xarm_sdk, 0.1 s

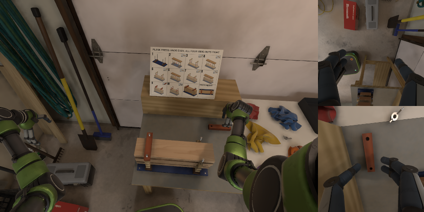R 563 -534 112, 0 0 -100, -97 26 0, 45, tips 0 -32 146, 12 30 147, -12 31 147. L 602 512 251, 0 0 -100, 96 -27 0, 112, tips 0 66 145, 12 -64 146, -12 -64 147. Base. Camera 108 -14 977, 60 -11 -79, -18 -98 0
right.set_servo_cartesian([562.5, -533.9, 111.9, 179.8, 0.1, -105.0])
right.set_gripper_position(305)
right.move_thumb(0.0, -31.8, 145.5)
right.move_index(11.5, 30.4, 146.9)
right.move_middle(-11.5, 30.6, 147.0)
left.set_servo_cartesian([601.9, 512.0, 251.2, -179.9, -0.2, 74.6])
left.set_gripper_position(758)
left.move_thumb(0.0, 65.6, 145.0)
left.move_index(11.5, -63.8, 146.4)
left.move_middle(-11.5, -64.1, 146.6)
base.move(0.0, 0.0, 0.0)

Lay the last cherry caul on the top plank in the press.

right.set_servo_cartesian([568.0, -532.0, 63.9, 179.8, 0.1, -105.0])
right.set_gripper_position(306)
right.move_thumb(0.0, -31.3, 145.5)
right.move_index(11.5, 29.7, 146.8)
right.move_middle(-11.5, 29.9, 146.9)
left.set_servo_cartesian([601.9, 511.9, 251.2, -179.9, -0.1, 74.6])
left.set_gripper_position(757)
left.move_thumb(0.0, 65.5, 145.1)
left.move_index(11.5, -63.7, 146.4)
left.move_middle(-11.5, -64.0, 146.6)
